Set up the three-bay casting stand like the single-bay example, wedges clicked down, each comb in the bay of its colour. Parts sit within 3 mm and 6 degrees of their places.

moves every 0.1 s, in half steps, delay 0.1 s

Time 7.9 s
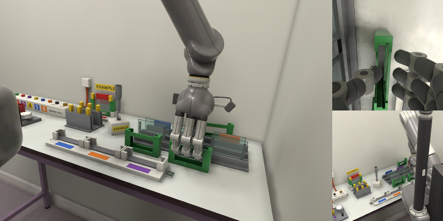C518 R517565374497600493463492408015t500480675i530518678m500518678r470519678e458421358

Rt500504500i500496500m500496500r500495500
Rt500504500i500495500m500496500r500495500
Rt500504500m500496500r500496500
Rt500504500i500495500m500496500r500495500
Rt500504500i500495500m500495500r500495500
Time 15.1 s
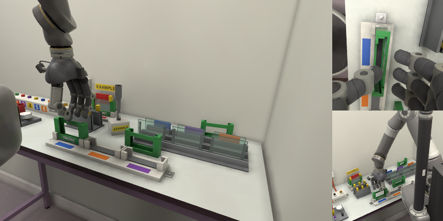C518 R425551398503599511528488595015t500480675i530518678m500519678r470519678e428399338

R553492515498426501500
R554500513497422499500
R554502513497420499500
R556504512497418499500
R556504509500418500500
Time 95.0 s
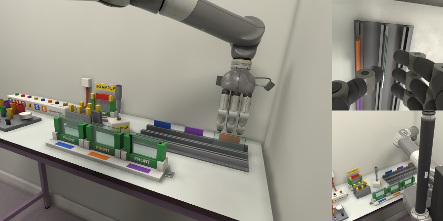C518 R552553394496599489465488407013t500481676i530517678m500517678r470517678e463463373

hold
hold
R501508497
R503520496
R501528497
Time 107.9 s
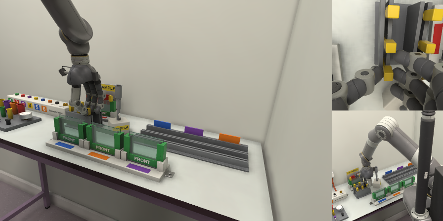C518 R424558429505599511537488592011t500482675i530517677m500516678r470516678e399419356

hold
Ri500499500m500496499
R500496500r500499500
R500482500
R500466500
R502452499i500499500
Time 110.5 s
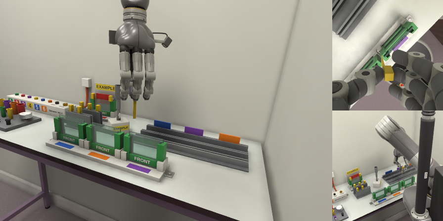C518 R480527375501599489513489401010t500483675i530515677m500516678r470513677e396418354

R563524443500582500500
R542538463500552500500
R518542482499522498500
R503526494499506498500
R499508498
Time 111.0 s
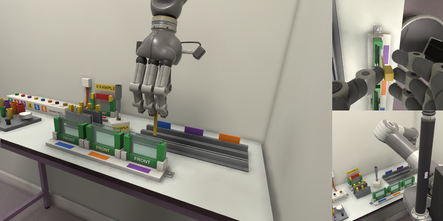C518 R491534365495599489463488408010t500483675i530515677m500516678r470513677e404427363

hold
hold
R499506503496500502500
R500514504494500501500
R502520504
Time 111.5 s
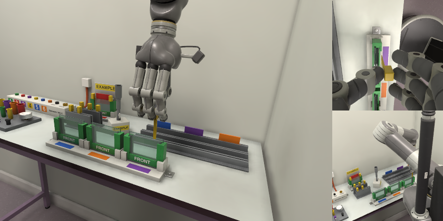C518 R491536365495599487462486408010t500483675i530515677m500516678r470513677e405429365

R501522502498500501500
R503516505
R506510512
R506508508
R508508498
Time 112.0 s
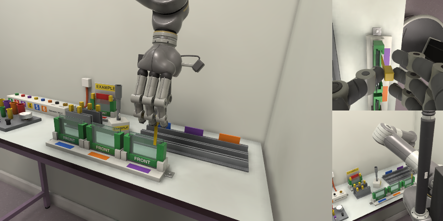C518 R492540366494599486463484409010t500483675i530515677m500516678r470513677e406432368

R514512493
R514520493
R509530495
R503536496
R499534498
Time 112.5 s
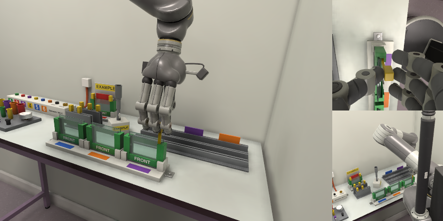C518 R495545365494599486463484409010t500483675i530515677m500516678r470513677e410435370

R499524498
R501512497
hold
Rt500502500m500494498
hold
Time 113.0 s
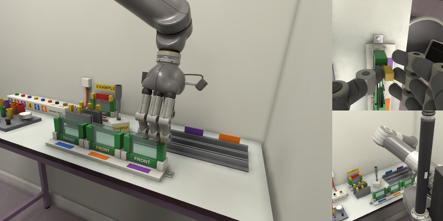C518 R495550365494599486463485409010t500483675i530515677m500516679r470513677e411438372

Rm500496498
Rt500501500m500498500
Rt500499500i500501500m500501500r500501500
Rt500497500i500503500m500502500r500503500
Rt500496500i500504500m500503500r500504500
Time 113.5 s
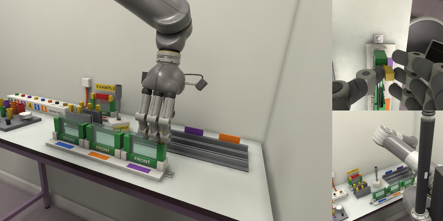C518 R495550365494599486463485408012t500483675i530515677m500518679r470514677e411438372

Ri500503500
Rt500497500i500501500
Rt500497500
hold
Rt500497501
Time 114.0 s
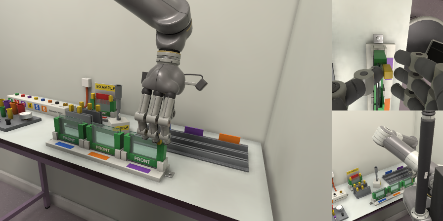C518 R495550365494599486463485409017t500480674i530518677m500520679r470517677e411438372

hold
hold
R500480500
R498462496
R491462473504498498500i500501500m500501499r500502500
R486476455505498497500i500502501r500503501
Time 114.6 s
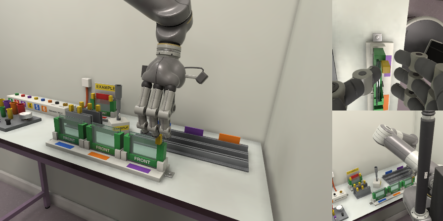C518 R494545364495599486463485408019t500478675i530518677m500520679r470517677e410435370

R490498467504500498500
R496516488t500499501
R500524500r500501500
R500524500500500500500i500501500
R499530498
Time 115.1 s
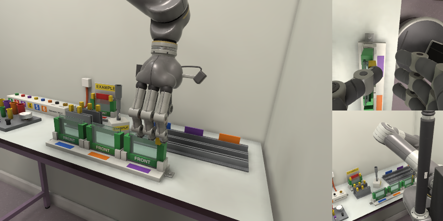C518 R493546359496599490463489408017t500481674i530520678m500521678r470520678e408431368

R498538496t500494503
R497536495
Rt500489506
Rt500487507
Rt500486508
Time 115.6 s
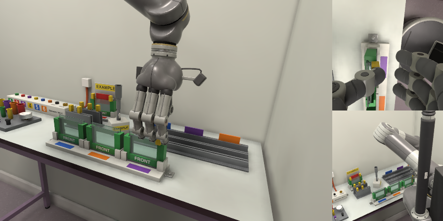C518 R493547360497600492463491408014t500484671i530521678m500521678r470521678e409431368

R495528491t500484508
R495504491t500483509
R492478497493494504500t500482509r500501500
R469470527495466503500t500484506
R443472554496436500500t500496501
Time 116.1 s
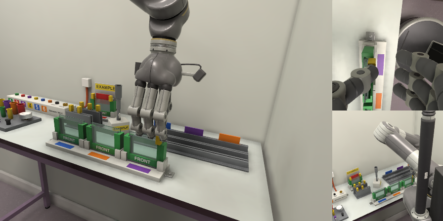C518 R491543359496599490468489406028t500470679i530521678m500521678r470521678e407430366

R425484568497418499500t500506497
R422496572500412500500t500509496e439470455
R422502572500412500500e450474456
R422502572500412500500t500504498e464472456
R420504573500412500500
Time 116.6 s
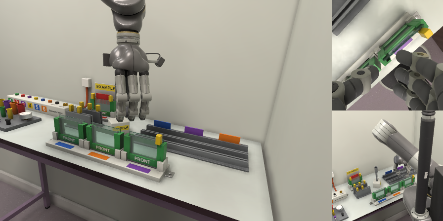C518 R469541381507599490553488416023t500475676i530521678m500521678r470521678e389419351

R422506572501414502500
R422506572501414502500
R424506571500412500500
R424508571500412500500
R424508571501414502500
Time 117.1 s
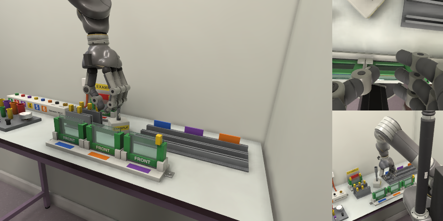C518 R449542399512599497596487477022t500476676i530521678m500521678r470521678e386415345

R424508571501414502500
R424508571501412502500
R424510571501412502500e512504510
R427512572501414502500
R428516569501416502500
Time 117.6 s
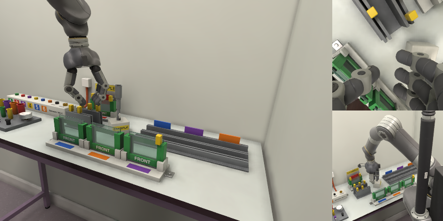C518 R428545419510599506581488557022t500476676i530521678m500521678r470521678e389413345

R432516564501422502500
R449518549503440501500
R468518530503462501500
R489510513501482502500
R499502503
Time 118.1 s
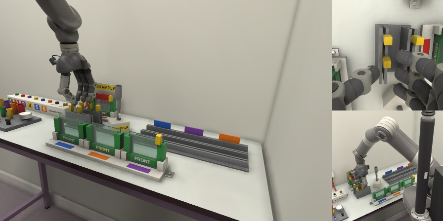C518 R413550433505599511537488592022t500476676i530521678m500521678r470521678e393417351

hold
hold
R500512500500502500500
R500524500501504502500
R500528500
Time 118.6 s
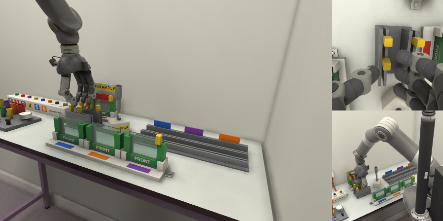C518 R414551433505599511538488592022t500476676i530521678m500521678r470521678e393418352

R502528499
R502526499
R500522500500500500500
hold
hold
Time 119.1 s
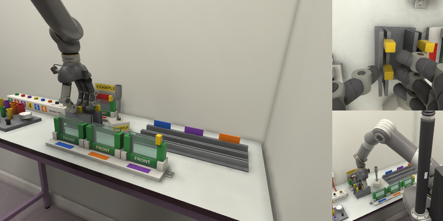C518 R414558433504599511538488592022t500476676i530521678m500521678r470521678e394421356

hold
Rt500505500i500496500m500495500r500495500
hold
Rt500505500i500496500m500495500r500495500
Rt500502499i500499500m500499500r500499500
Rt500504498i500498499m500498499r500498499
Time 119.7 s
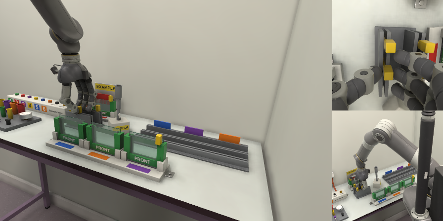C518 R414558433504599511538488592013t500481676i530517678m500517678r470517678e394421356

Rt500505498m500497499
Ri500498499r500498499
hold
Ri500499500m500497499
hold
Rm500496499
R500492500
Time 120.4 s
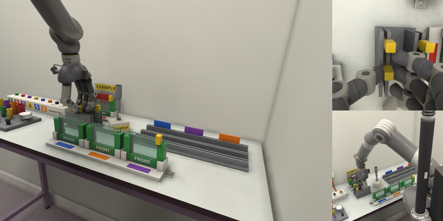C518 R414558433504599511538488592011t500483675i530515677m500517678r470515677e394421356

R500474500
R500458500r500499500
R501446497
R502442499e495474473
R500440500i500499500
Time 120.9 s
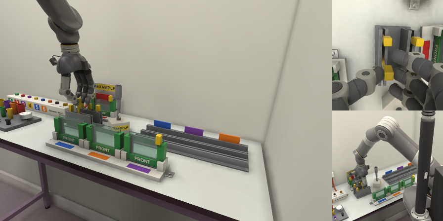C518 R414548433504599512538488591011t500483675i530515677m500517678r470514677e394417352

R511442490500516500500
R528446472500542500500
R546458454497566499500
R556474442497582499500
R563486438500590500500
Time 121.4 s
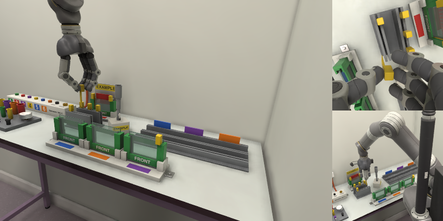C518 R421534425508599509569488571011t500483675i530514677m500517678r470514677e392410342

R565490437500594500500e471502483
R564490436497594499500
R562490437497592499500
R565490437497592499500
R567490438497592499500
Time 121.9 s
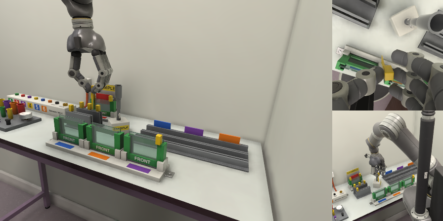C518 R441531406511599499598489481011t500483675i530514677m500517678r470514677e385410338

R565492437499592498500
R565490437499592498500e483522520
R565488437498592501500e490526528
R566490437498592501500
R566492437497592499500
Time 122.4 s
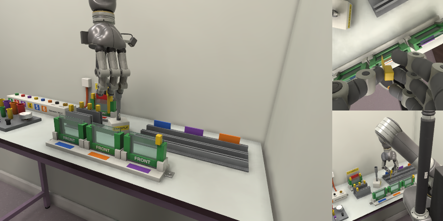C518 R456528390506599491554489416011t500483675i530514677m500517678r470514677e383414342

R566490437497592499500
R563498438500590500500
R563516438500586500500
R549532452498566501500
R527542475497536499500
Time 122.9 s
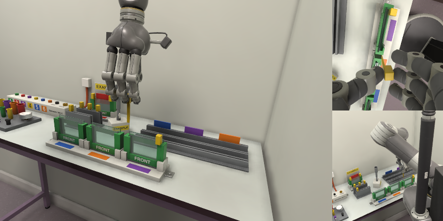C518 R474529373496599489472488405011t500483675i530514677m500517678r470514677e387422353

R509536491499514498500m500495498
hold
hold
hold
Rm500496499
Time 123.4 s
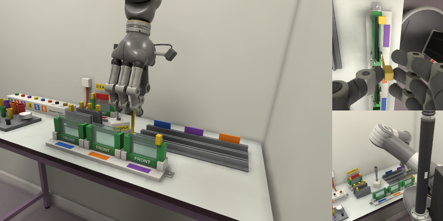C518 R476535371495599489462488408010t500483675i530514677m500516678r470514677e390427359

R501504502
R502510504498498501500
R502516504497498499500
R501520502
R500518504
R503512510
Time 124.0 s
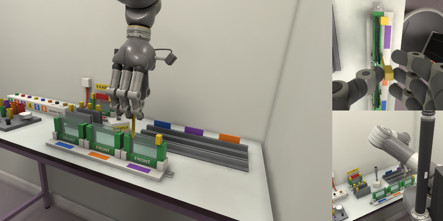C518 R476539371496599488463487408010t500483675i530514677m500517678r470514677e391430362

R502510512
R496508509
R491510505
R486516503
R486526503
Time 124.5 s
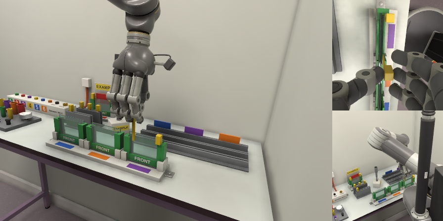C518 R475541374496599488463487408010t500483675i530514677m500517678r470514677e391432363

R491536500
R498536496
R502528499
R500518500
R500508500
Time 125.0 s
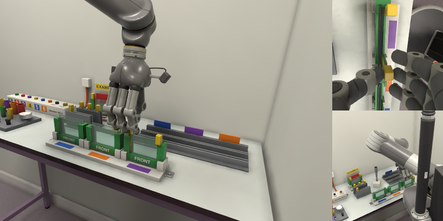C518 R474550374496599487463487408010t500483675i530514677m500517678r470514677e390437366

Rm500495498
Rt500502500
hold
Rt500501500m500498499
Rt500500499m500500501
Rt500498500i500502500m500501500r500502500
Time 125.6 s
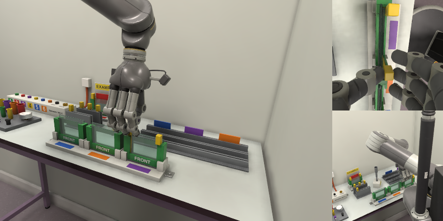C518 R474551374496599488463487408011t500483675i530514677m500517678r470514677e390437366

Rt500497500i500503500m500502500r500503500
Rt500496500i500504500m500502499r500504500
hold
hold
Rm500501500
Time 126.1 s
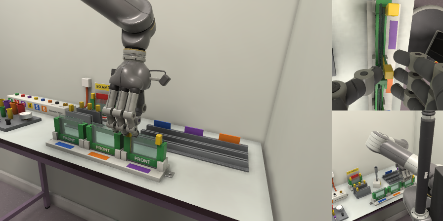C518 R473551374496599488463487408017t500480674i530518677m500520678r470518677e390437366

hold
hold
R500480500
R499460494
R492462472501500502500t500499501i500501500m500501500r500502500
R484478456503500501500i500502501r500502501
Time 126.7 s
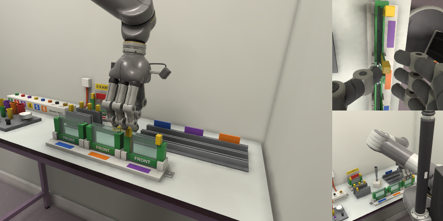C518 R473545373496599488463487408018t500479674i530518677m500520678r470518677e389434364

R490498467t500498501r500502501
R496516488i500502501r500502501
R500524500
R501524502t500499501
R499530498t500496502
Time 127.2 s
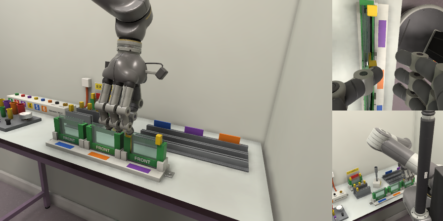C518 R471546368496599490463489408017t500481673i530520678m500521678r470521678e388431362

R500536496t500494503
R498536492t500492505
Rt500489507
R496532488t500486508
Rt500485509
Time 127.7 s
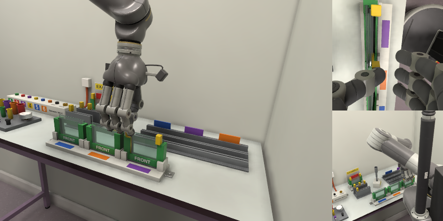C518 R472547369497600492463492408013t500484671i530520678m500521678r470521678e388432362

R497528490t500483509
R497504490t500482509
R493480495492494502500t500480509i500501500r500501500
R474472524494466501500t500482506
R451474553496434502500t500494501
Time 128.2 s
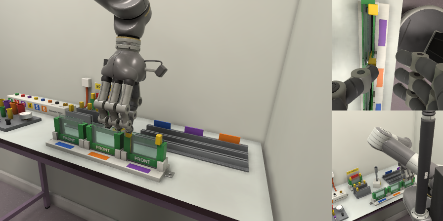C518 R469543369497599489473489404031t500467680i530521678m500521678r470521678e386428358

R435484565498418501500t500506497
R433494566500414500500t500510496
R432500569500412500500
R432504569500412500500t500505498
R433506566500412500500
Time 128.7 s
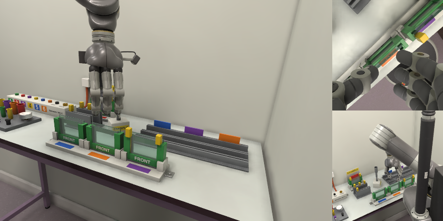C518 R453541386505599489545488412024t500474677i530521678m500521678r470522678e379422348

R433506566500412500500
R434506568503414501500
R434506568503414501500
R435506565500412500500e505492493
R433508566501412502500e509494500
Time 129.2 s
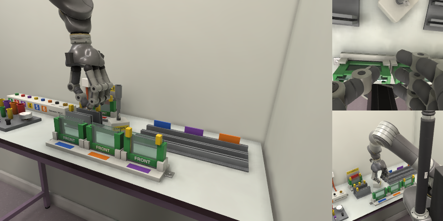C518 R434543405512599497596488476022t500476676i530521678m500521678r470522678e378417342

R433510566501414502500
R437510566501414502500
R436510567501412502500
R435510565503412501500
R438514563503416501500
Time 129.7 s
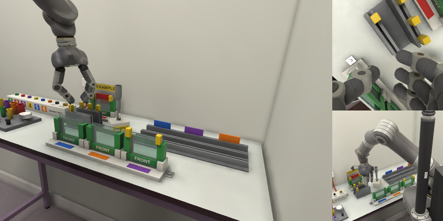C518 R416545424510599506581488557022t500476676i530521678m500521678r470522678e382417345

R444516561501422502500
R457518547501440502500
R474518529501462502500
R488510511501482502500
hold
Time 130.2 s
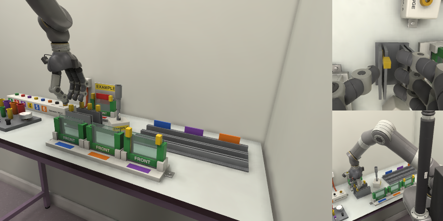C518 R403550437504599511537488592022t500476676i530521678m500521678r470522678e388421352

hold
hold
hold
hold
R502512499
R503522501499502498500e487516509
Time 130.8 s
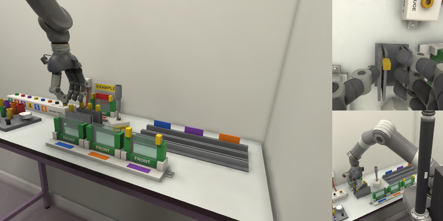C518 R403550437504599511537488592022t500476676i530521678m500521678r470522678e388420352

R501528502
R498528501
R502526499
R502520499
R499512498
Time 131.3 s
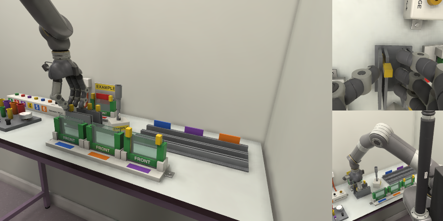C518 R404557437505599511538488592022t500476676i530521678m500521678r470522678e387425356

hold
hold
Rt500505500i500496500m500496500r500496500
Rt500506500i500495500m500495500r500495500
Rt500506500i500495500r500495500
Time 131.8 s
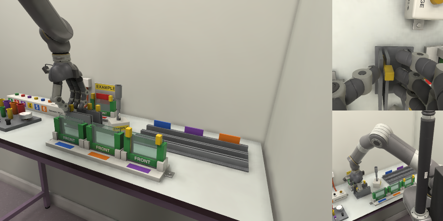C518 R403558437505599511538488592018t500478676i530520678m500520678r470520678e387425356

Rt500503499i500499500m500499500r500499500
Rt500505498i500498499m500498499r500498499
Rt500501500i500499500m500498500r500499500
Rm500499500
Rt500503499i500499500m500498499r500499500
